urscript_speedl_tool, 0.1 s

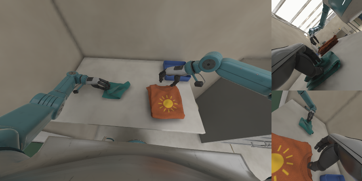R 184 420 338, -7 100 4, -87 -8 49, 50, tips 15 14 125, 21 80 126, 4 79 126. L -205 524 371, 67 74 -5, -74 67 6, 18, tips 15 -29 124, 21 -62 125, 4 -62 125. Base. Head 5 56. Camera 1402, 0 83 56, 100 0 0

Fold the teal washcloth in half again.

speedl(in_tool([0.000, 0.000, 0.000, 0.00, 0.00, 0.00]), a=5) # right
rq_move(121) # right
set_thumb([0.000, 0.000, 0.000]) # right
set_index([0.000, 0.000, 0.000]) # right
set_middle([0.000, 0.000, 0.000]) # right
speedl(in_tool([0.002, 0.005, -0.013, 0.00, 0.00, 0.00]), a=5) # left
rq_move(200) # left
set_thumb([0.000, 0.000, 0.000]) # left
set_index([0.000, -0.010, 0.000]) # left
set_middle([-0.001, -0.010, -0.001]) # left
set_base([0.000, 0.000, 0.00])
set_head([0.00, 0.00])
